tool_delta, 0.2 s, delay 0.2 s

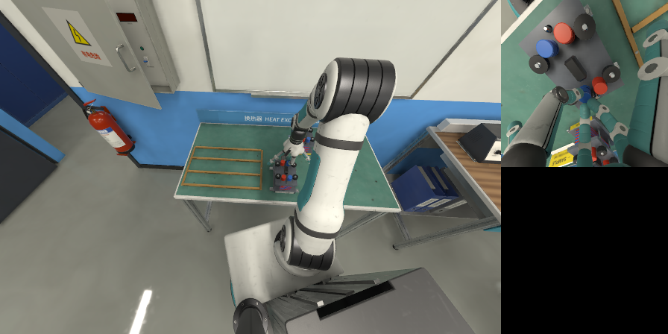R 209 707 546, 0 100 0, 4 0 100, 12, tips 0 -16 148, 112 -36 129, 7 11 147, -7 11 147, -113 -37 129. Base. Camera 828, 0 82 58, 100 0 0

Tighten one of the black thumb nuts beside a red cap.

R504500488500498491520t500491498i500500500m507510500r493509500l500500500 B500500500
